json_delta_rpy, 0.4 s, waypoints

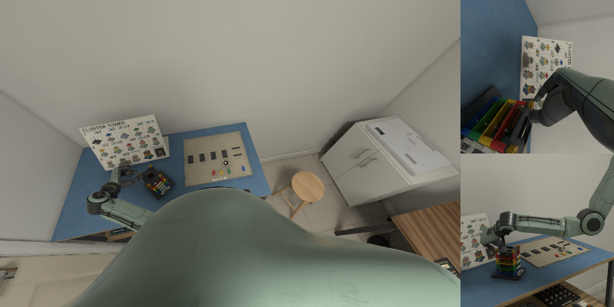R 541 417 164, 47 -54 -70, 76 65 0, 12, tips 19 35 149, 21 78 150, 8 52 89, -13 49 80. Base. Camera 97 -14 941, 52 -11 -85, -20 -98 0

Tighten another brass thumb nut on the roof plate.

{"arm": {"position": {"x": 0.7, "y": 0.1, "z": -8.0}, "rotation": {"roll": 0.1, "pitch": 0.0, "yaw": 0.0}, "thumb": {"thumb_x": -0.2, "thumb_y": 1.6, "thumb_z": 0.0}, "index": {"index_x": -0.1, "index_y": -1.1, "index_z": 0.0}, "middle": {"middle_x": -0.4, "middle_y": -0.6, "middle_z": -0.6}, "ring": {"ring_x": 0.0, "ring_y": 0.3, "ring_z": -0.9}}}
